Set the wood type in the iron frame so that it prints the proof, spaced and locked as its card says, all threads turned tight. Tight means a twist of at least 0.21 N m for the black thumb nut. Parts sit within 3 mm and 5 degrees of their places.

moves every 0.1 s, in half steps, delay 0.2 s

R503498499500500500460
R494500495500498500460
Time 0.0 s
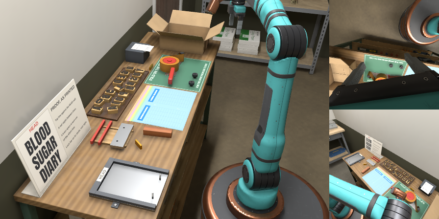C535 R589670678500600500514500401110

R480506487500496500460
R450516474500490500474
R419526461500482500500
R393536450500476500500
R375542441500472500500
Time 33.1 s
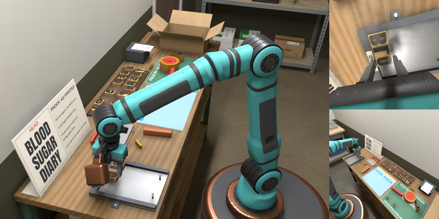C535 R456726477500600500596500473048

R506460615500586500500
R507472643500606500500
R510482656502616501500
R511488658502620501500
R513492659502620501500
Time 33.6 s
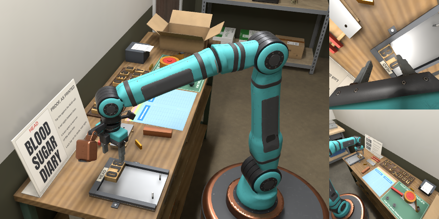C535 R456717494500600499576499435068

R514494660502620501500
R516498661503620499500
R516496661503620499500
R514498662503620499500
R505498660503618499500
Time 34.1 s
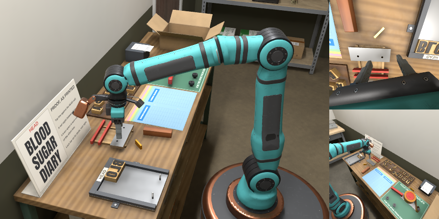C535 R459716531500600499489499401068

R496500657504618500500
R478502653504618500500
R460502648504620500500
R434506637503616499500
R407508623503610499500
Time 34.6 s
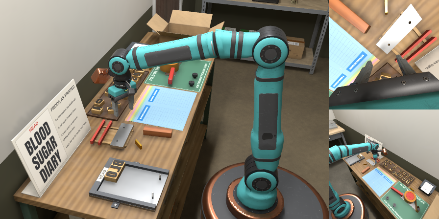C535 R458716561500600499421499438068

R391514608503600499500
R385518592503590499500
R402524573502572501500
R426530552502552501500
R455530531502532501500
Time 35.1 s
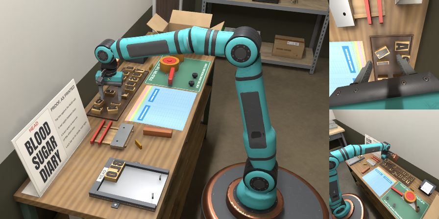C535 R439718586500600499401500513068

R477522513
R494510504
R500504500
R503500499500500500500
hold
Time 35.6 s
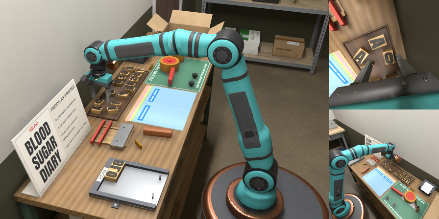C535 R429724594500600500407500538068

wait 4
R502496496
R503496495
hold
hold
hold
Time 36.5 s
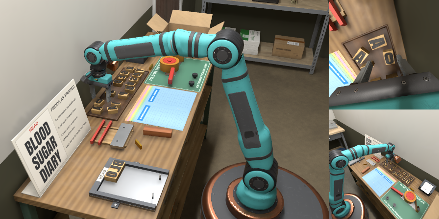C535 R429724593500600500407500538068

R501506498
R499514497
R499522497
R501522498
R503518499
R504512497
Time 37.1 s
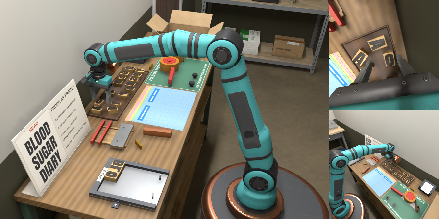C535 R429727593500600500407500538068

R502506496
R501502498500500500460
R501498498500500500460
R503498499500500500462
hold
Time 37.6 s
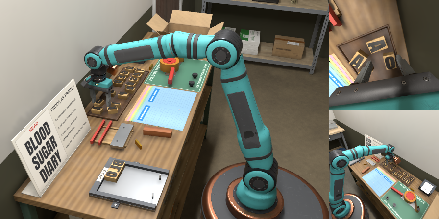C535 R429730593500600500407500538056

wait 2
R501496498
R501488498
R501478498
R503460499
R505446496
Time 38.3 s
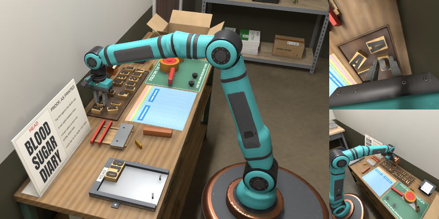C535 R429729593500600500407500538029

R511432479500492500500
R522428453500482500500
R538436414500466500500
R552452381499454502500
R560470358499444502500
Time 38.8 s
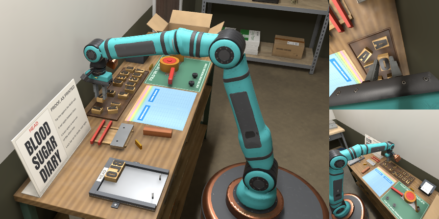C535 R430719590500600500406500534029

R558482348500442500500
R553488345500440500500
R546492344498440499500
R541494341498440499500
R539496340498440499500
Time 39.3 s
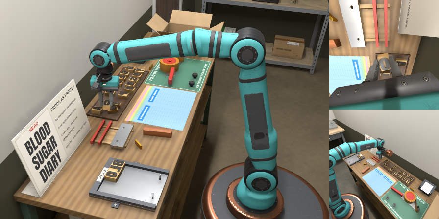C535 R442712559500600501400500492029

R536496338498440499500
R533498339497440501500
R531498338497440501500
R527500338497440501500
R523500337498438499500
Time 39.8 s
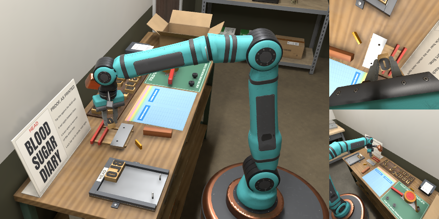C535 R449712529500600501411501454029

R519504337498440499500
R514506336498440499500
R509508338497442501500
R502514348497444501500
R499520362497450501500
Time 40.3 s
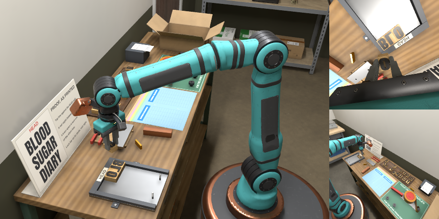C535 R454713491500600501444501417029

R497530393498460499500
R497536427498474499500
R498528461498486499500
R499518484
R500508496
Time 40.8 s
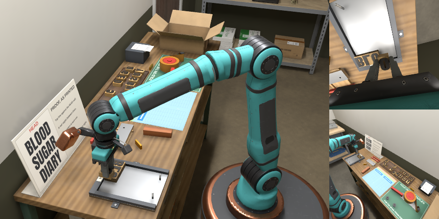C535 R454718468500600501471501404029

hold
hold
hold
hold
hold
R501498503
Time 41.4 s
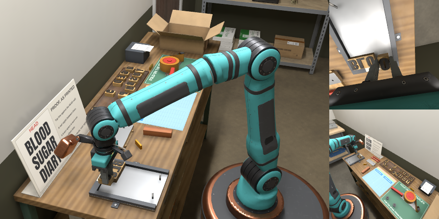C535 R454720465500600500473500404029

R502498505
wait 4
R502502501
R502510501
R503522499
R504530502
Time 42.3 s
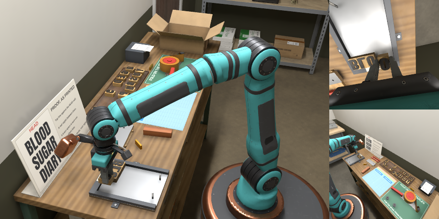C535 R454721466500600500473500404029

R504532502
R502530501
R502520501
R502512501
R501504503
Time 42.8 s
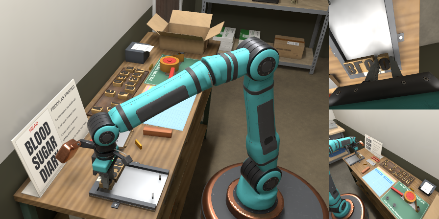C535 R454727466500600500473500404029

hold
hold
R502498501500500500510
R502498501500500500504
hold
hold
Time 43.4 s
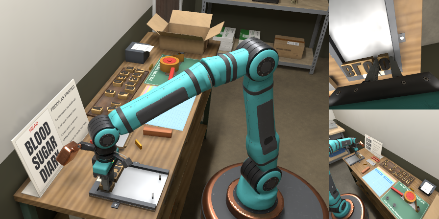C535 R454729466500600500473500404030

hold
R500492500
R500486500
R500474500
R502464505499496502500
R501454528500484500500
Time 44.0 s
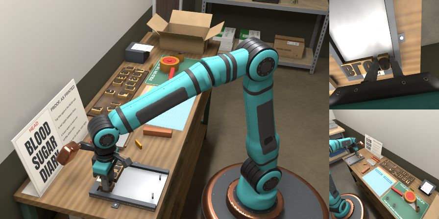C535 R454728465500600500473500404033

R498452560500468500522
R494456603500444500500
R493466636500426500500
R493478658500416500500
R492484664500418500500
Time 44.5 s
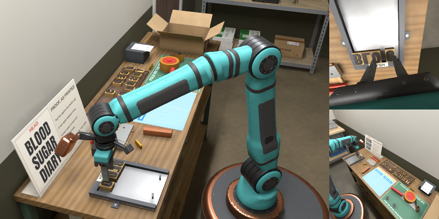C535 R454720473500600500489500401055

R492490664500424500500
R492492664500432500500
R492492664500440500500
R493494667502444501500
R491496666502450501500
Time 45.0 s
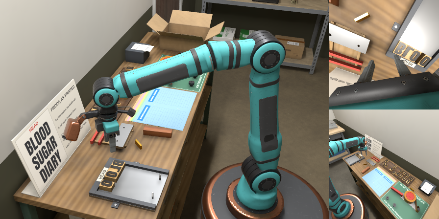C535 R451717507500600499546499411055

R491496666502454501500
R492496664502458501500
R492496664503460499500
R492498664503462499500
R492498664503464499500
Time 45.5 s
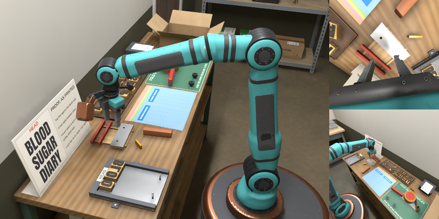C535 R449716542500600499575500434055

R492500664502466501500
R492500664502468501500
R492500664503470499500
R489502665503472499500
R490502664503476499500
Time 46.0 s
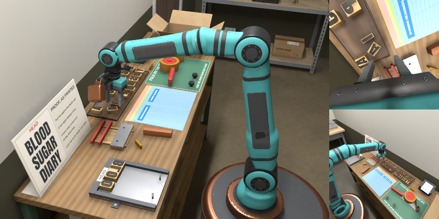C535 R447716577499600499590500456055

R490504664502482501500
R492504664503488499500
R490508664
R492514656
R493520640
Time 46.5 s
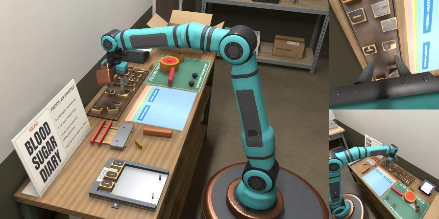C535 R444717612499600499596500472055

R495528610502500501500
R495532576
R497526541
R498514517
R501506503
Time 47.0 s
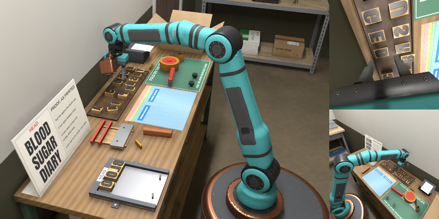C535 R443722640500600499596500474055

hold
hold
hold
hold
hold
hold
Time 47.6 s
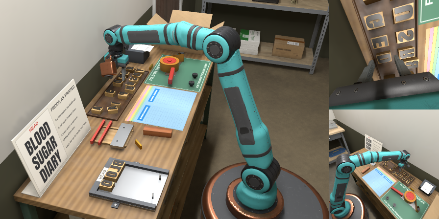C535 R442725642500600500596500473055

R502496496
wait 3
R502506496
R502514496
R502520496
R501522498
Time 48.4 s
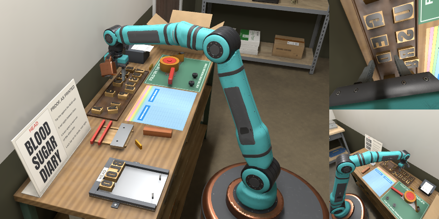C535 R442726642500600500596500473055

R503518499
R503512499
R503504499
R501500498500500500478
hold
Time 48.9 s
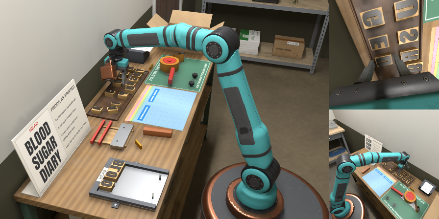C535 R442730642500600500596500473055

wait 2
R503496499
R503488499
R503478499
R501460498
R503446495
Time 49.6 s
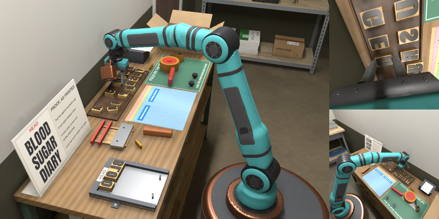C535 R442729642500600500596500473044

R502436474
R503432445
R505440403
R508454371
R508470349
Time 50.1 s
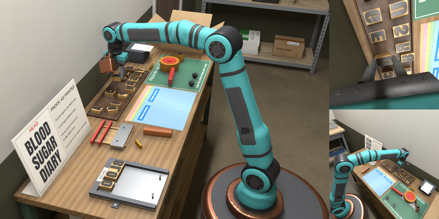C535 R442718636500600500596500474044

R510480341
R508486340
R508490340
R508492340
R509494338
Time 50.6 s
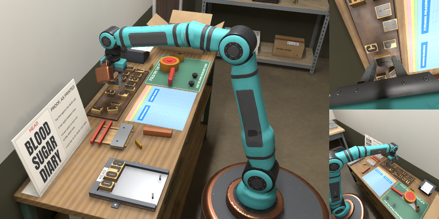C535 R444713605500600501596500473044

R509494338
R507494337
R506496339
R507498337
R506498339
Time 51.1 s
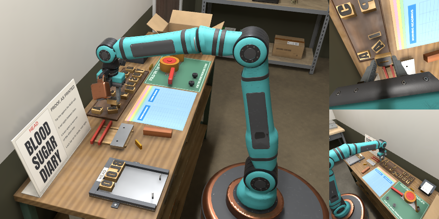C535 R445712571500600501596500473044

R509498338
R509498338
R507498337
R506498339
R506500339
